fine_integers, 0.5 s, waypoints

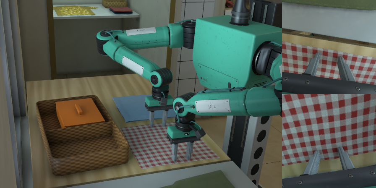R 379 -81 773, 1 0 -100, 95 -30 1, 44. L 457 166 773, 0 0 -100, 95 -30 0, 44. Base. Camera 1223 975 1490, -53 -75 -40, -82 56 4
37894,-8082,77337,25317,18546,75,4412,45679,16556,77319,25304,18602,8,4356,0,0,0

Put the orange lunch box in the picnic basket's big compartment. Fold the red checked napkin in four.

38041,-8099,77195,25301,18531,104,3037,45679,16556,77119,25228,18717,-10,2788,2,23,8
